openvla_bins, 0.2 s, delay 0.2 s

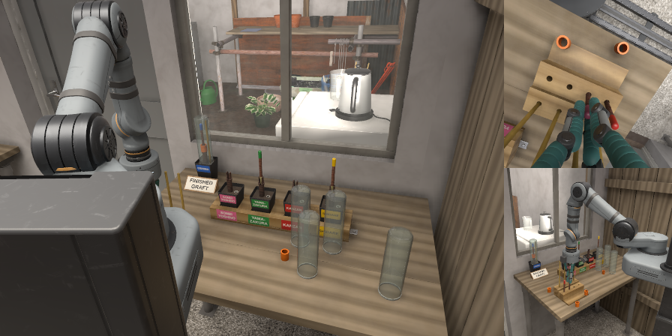R -291 141 1035, 3 87 50, -66 39 -65, 9. Base. Camera 723, -5 -87 -48

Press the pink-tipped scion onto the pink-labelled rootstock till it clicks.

130 95 108 128 128 128 0 128 128 128
